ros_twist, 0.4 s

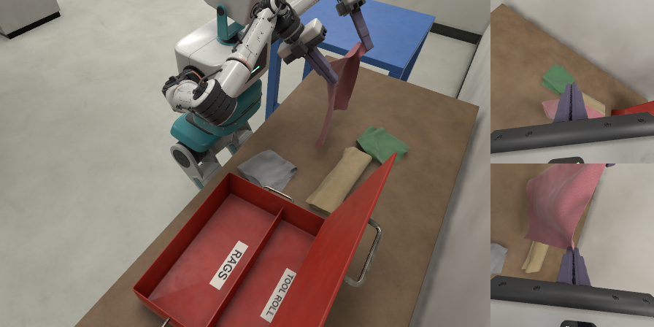R 435 -6 336, 67 27 -69, 66 20 72, 2. L 449 222 336, 68 -17 -71, 40 -73 55, 2. Base. Camera 704 -803 904, -38 53 -76, 81 59 1

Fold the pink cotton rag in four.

right_twist: {linear: {x: 0.000, y: 0.000, z: 0.000}, angular: {x: 0.00, y: 0.00, z: 0.00}}
right_gripper: {position: 0.000}
left_twist: {linear: {x: 0.000, y: 0.000, z: 0.000}, angular: {x: 0.00, y: 0.00, z: 0.00}}
left_gripper: {position: 0.002}
cmd_vel: {linear: {x: 0.000, y: 0.000}, angular: {z: 0.000}}
